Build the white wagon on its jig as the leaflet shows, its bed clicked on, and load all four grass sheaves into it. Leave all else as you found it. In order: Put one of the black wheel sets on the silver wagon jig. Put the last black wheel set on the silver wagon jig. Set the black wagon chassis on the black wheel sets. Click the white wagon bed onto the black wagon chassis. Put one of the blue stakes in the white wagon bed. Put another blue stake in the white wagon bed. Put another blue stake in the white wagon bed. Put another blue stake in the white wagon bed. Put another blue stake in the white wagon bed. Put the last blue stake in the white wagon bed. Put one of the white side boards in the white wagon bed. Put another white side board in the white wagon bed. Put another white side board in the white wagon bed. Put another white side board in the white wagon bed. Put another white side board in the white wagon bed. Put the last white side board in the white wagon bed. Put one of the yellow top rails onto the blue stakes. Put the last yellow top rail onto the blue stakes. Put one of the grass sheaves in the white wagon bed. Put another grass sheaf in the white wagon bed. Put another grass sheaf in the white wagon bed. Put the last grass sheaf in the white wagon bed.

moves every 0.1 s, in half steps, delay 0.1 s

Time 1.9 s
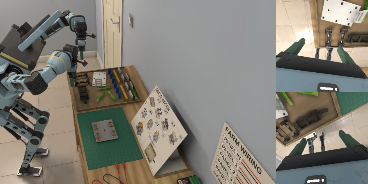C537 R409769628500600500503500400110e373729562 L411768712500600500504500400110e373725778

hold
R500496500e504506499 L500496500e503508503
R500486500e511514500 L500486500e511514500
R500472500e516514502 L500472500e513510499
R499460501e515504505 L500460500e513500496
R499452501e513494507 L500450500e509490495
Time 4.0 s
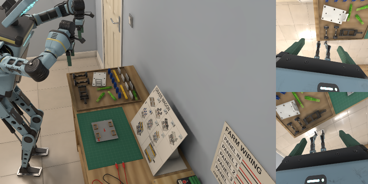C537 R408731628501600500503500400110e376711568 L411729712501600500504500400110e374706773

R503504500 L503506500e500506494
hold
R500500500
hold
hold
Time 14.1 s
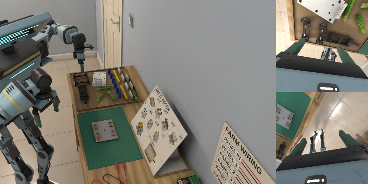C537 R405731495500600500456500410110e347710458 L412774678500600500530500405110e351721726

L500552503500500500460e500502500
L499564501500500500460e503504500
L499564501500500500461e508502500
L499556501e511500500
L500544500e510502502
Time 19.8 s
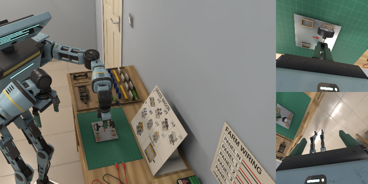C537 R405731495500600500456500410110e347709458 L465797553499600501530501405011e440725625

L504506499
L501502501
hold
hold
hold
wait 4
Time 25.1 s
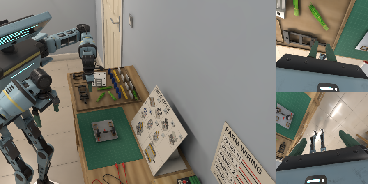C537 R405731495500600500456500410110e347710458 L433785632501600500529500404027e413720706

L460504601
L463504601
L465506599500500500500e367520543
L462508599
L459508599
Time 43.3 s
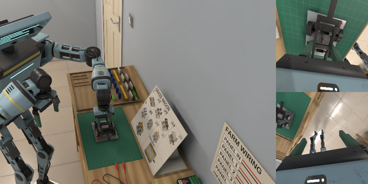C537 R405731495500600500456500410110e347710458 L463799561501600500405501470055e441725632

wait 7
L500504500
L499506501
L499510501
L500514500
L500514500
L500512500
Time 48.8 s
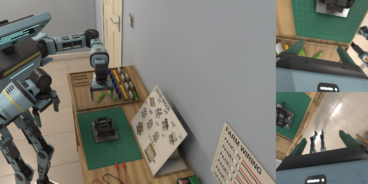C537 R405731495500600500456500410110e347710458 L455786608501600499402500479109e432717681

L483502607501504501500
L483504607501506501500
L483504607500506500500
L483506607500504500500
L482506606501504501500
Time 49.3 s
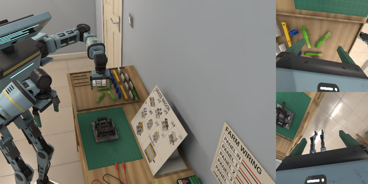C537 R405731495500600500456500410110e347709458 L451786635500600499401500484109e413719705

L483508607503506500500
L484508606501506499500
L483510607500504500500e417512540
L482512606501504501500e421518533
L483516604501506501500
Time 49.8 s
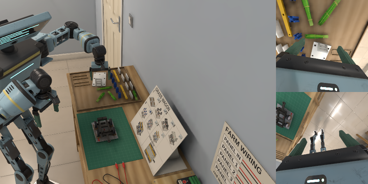C537 R405731495500600500456500410110e347710458 L446788668500600499401500489109e390722720

L486520601500506500500
L485530592500504500500
L488532572501504499500
L493526545
L498516521
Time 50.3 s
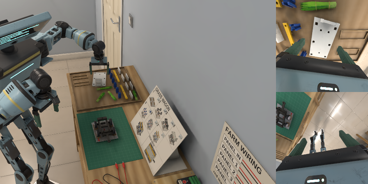C537 R405731495500600500456500410110e347710458 L442794692500600499400500493109e373724724

hold
hold
hold
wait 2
L500506500
L499514499
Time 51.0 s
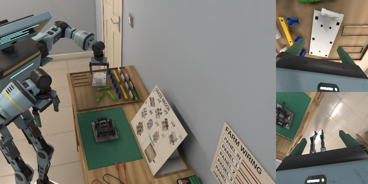C537 R405731495500600500456500410110e347709458 L441797696500600500400500494109e372724725

L497530500
L496544501e507504499
L497546500e507506499
L499538499e511504497
L497526500
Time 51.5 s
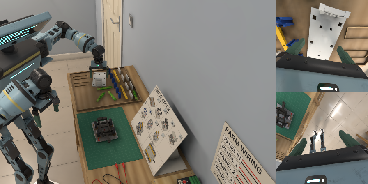C537 R405731495500600500456500410110e347710458 L441806696500600500400500494109e374725724

L500512500
hold
L500500500
L500500500500500500460
L500500500500500500460
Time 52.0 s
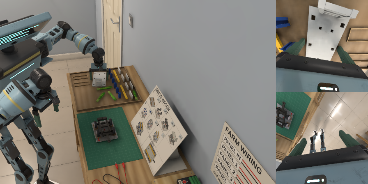C537 R405731495500600500456500410110e347710458 L441809696500600500400500494109e375725724

L500500500500500500460
L500500500500500500490
L500500500500500500490
L500496500500500500490
L500490500
L500478497
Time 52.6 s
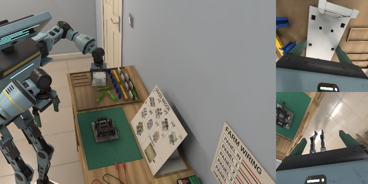C537 R405731495500600500456500410110e347710458 L441809696500600500400500494096e375725724

L500464494
L503452477
L507448455500498500500
L512452431500496500500
L515462414500494500500e551502487
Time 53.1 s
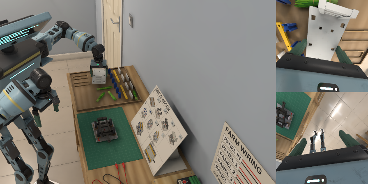C537 R405731495500600500456500410110e347710458 L441799691500600500400500493095e375724724

L517470404500494500500e563500482
L517476401499496501500e571494477
L516482400499496501500
L518484400500496500500
L518486400500496500500
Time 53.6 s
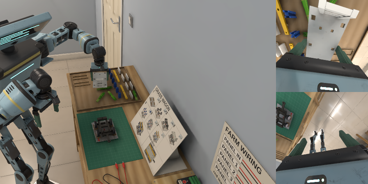C537 R405731495500600500456500410110e347710458 L446791665500600500401500488095e392723719

L517488399500494500500
L516490400500494500500e581484443
L516490400499496499500e575480440
L518490400499496499500
L518494400499494501500
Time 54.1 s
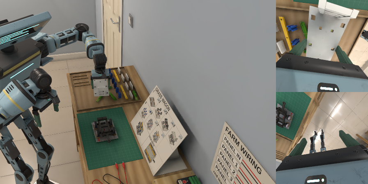C537 R405730495500600500456500410110e347709458 L450787637500600501401501483095e415718704

L517492399499494501500
L517494399500496500500
L517496399499496499500e553490411
L516498400499496499500e545490414
L517498399499496499500e539496408
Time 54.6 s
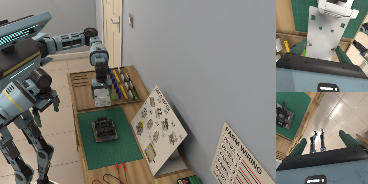C537 R405731495500600500456500410110e347709458 L454786612500600501402500479095e432716680

L517500399500494500500e534500405
L517502399500494500500e527502403
L516504400499496499500e521506403
L518506400499496499500e514508404
L517514404500496500500e507512403
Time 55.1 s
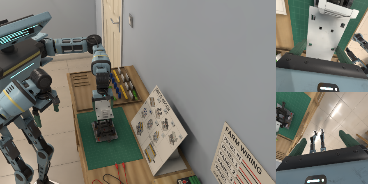C537 R405731495500600500456500410110e347709458 L460786581500600501403500474095e441716653

L515520414499496499500
L512524431499496499500
L507522461
L503512483
L502506496
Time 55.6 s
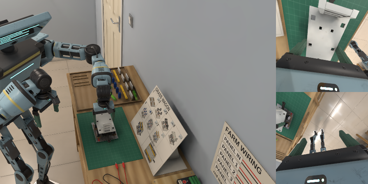C537 R405731495500600500456500410110e347710458 L463792560500600501404500470095e441721632

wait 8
L500500500
hold
L500502500
L500504500500498500500
L500508500
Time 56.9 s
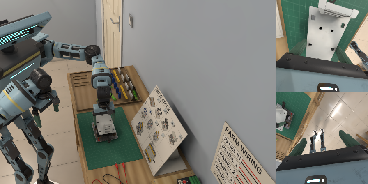C537 R405731495500600500456500410110e347709458 L463793560500600500404500470095e441721631

L500510500
L500512500
L500510500
L500508500
hold
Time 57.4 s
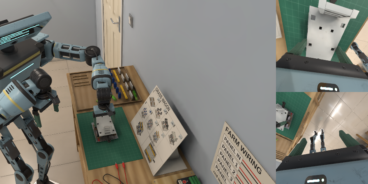C537 R405731495500600500456500410110e347709458 L463795560500600500405500470095e441723631

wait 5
L500500500
hold
hold
hold
L500502500
L500504500
L500508500
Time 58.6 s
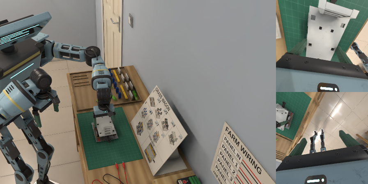C537 R405731495500600500456500410110e347709458 L463796560500600500405500470095e441723631

L500512500
L499516501
L499520501500500500500
L499524501
L500528503
L499528501
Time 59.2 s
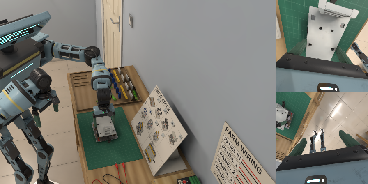C537 R405731495500600500456500410110e347709458 L463796559501600500405501470095e440724630

L499530501
hold
hold
hold
hold
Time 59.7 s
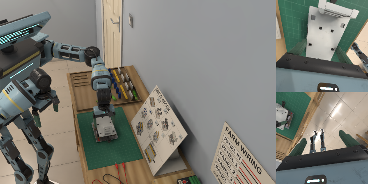C537 R404731495500600500456500410110e347710458 L463796559501600500405501470095e440724630

hold
L500526503
L500522503
L500516503
L498510504
L498504504
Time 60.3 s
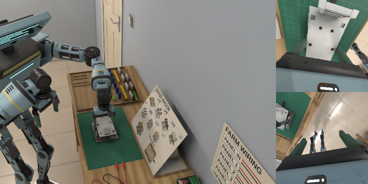C537 R405731495500600500456500410110e347710458 L463796559501600500405501470095e441724630

L499502501
L500502500500500500515
L500500500
hold
hold
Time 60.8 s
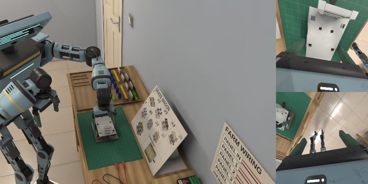C537 R405731495500600500456500410110e347709458 L463796560500600500405500470110e441724631

hold
L500498500
L499492501e500488500
L501474507
L504458518
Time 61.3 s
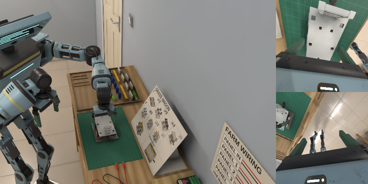C537 R405731495500600500456500410110e347709458 L463794560501600500405501470110e441722631

L506452541
L508454567500500500460
L512466585500502500460
L513478595501502501460e495482588
L513488601501500501460e489486587
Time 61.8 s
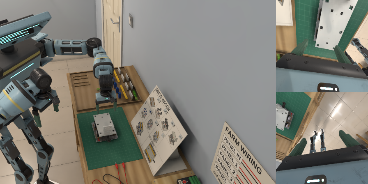C537 R405731495500600500456500410110e347709458 L466783576501600500404501471082e441716646

L514492602501500501460e483494590
L516496601500500500472e478498587
L513504601e475502581
L514502602
L514506602501502501500
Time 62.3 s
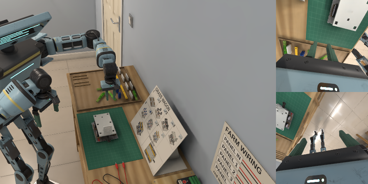C537 R405731495500600500456500410110e347709458 L470781604501600500404501470032e436714670

L514506602
L514510599
L514512599e463502557
L514514599
L514520599500500500500
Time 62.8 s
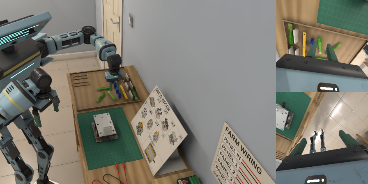C537 R405731495500600500456500410110e347709458 L474784633500600500404500471032e427716690

L511528597
L512532582
L510536565
L506530541
L502518517
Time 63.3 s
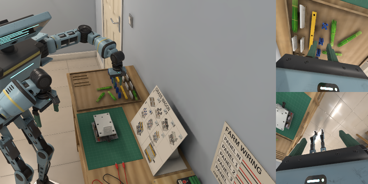C537 R405731495500600500456500410110e347709458 L477792655500600500404500471032e418720701

L501508504
hold
hold
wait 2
L500504500
L499510501
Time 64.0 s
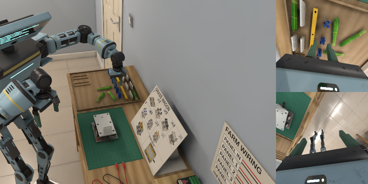C537 R405731495500600500456500410110e347709458 L477794656500600500404500471032e417720701

L496524501500498500500
L496536501
L499538501
L500534500
L500522500
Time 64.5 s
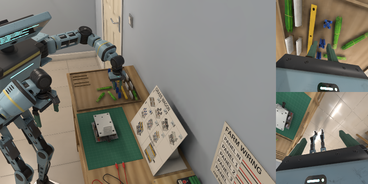C537 R405731495500600500456500410110e347709458 L476801657500600500404500471032e418722701

L500510500
hold
L500502500
L500500500500498500468
L500500500
hold
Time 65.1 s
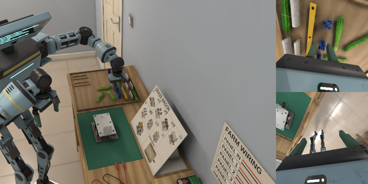C537 R405731495500600500456500410110e347709458 L476804657500600500405500470031e418723700

hold
hold
L500496500
L500490500
L500476497
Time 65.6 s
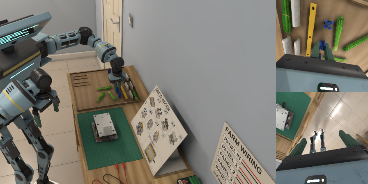C537 R405731495500600500456500410110e347709458 L476803657500600500405500470017e418723700

L499460493
L501444477e503480497
L501434458e513476488
L500432436
L501438419
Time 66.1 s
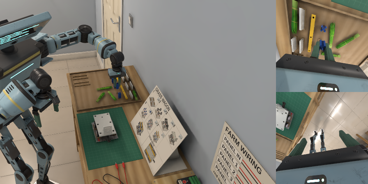C537 R405731495500600500456500410110e347709458 L476789650500600500405500470017e419719700

L503440410
L501448405
L501454402
L503456401e540474432
L501460400e536474430
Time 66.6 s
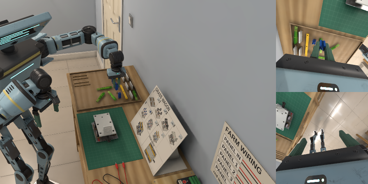C537 R405731495500600500456500410110e347710458 L477774624500600500405500470017e429714686

L500462398e533476425
L500466398e532480417
L503466398e528480413
L501474397
L502474394
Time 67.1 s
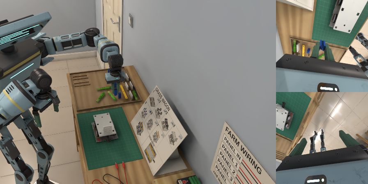C537 R405731495500600500456500410110e347710458 L477765596500600500405500470017e438708664

L502478394
L502484394
L502492394e500494392
L503500393e492498387
L503514395e485510388
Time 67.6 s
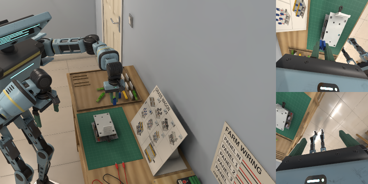C537 R405731495500600500456500410110e347710458 L477760569500600500405500470017e440706636

L501532405
L502556429
L501570452
L502574476
L502568493
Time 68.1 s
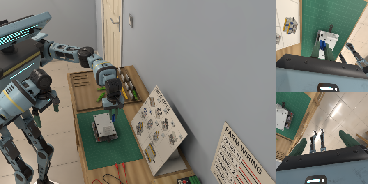C537 R405731495500600500456500410110e347710458 L477773546500600500405500470017e435714611

L501560499
L501552501
L500534500
L500518500
hold
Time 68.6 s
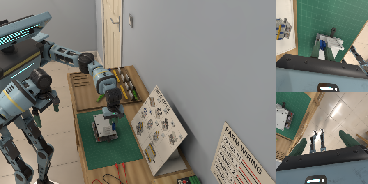C537 R405731495500600500456500410110e347710458 L477786545500600500405500470017e434722609

hold
hold
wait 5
L500502503
L500504503
L500506503
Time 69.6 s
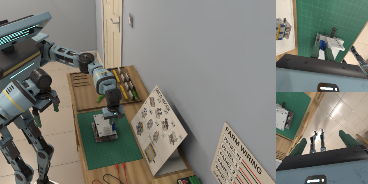C537 R405731495500600500456500410110e347710458 L477787546501600500405501470017e434723609

L498510504e501496501
L498514504
L498520504
L498524504
L498526507
